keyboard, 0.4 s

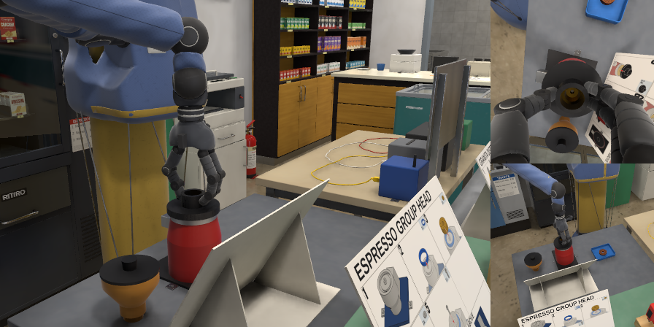R -122 381 1072, 0 100 1, 91 0 -41, 46, tips 0 -36 176, 15 30 178, -15 34 178. Base. Camera 588, 0 28 96, 100 0 0

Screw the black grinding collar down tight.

> r1 z7 thumb 0 -38 13 index 0 29 9 middle 0 33 10 B 0 0 -0.1
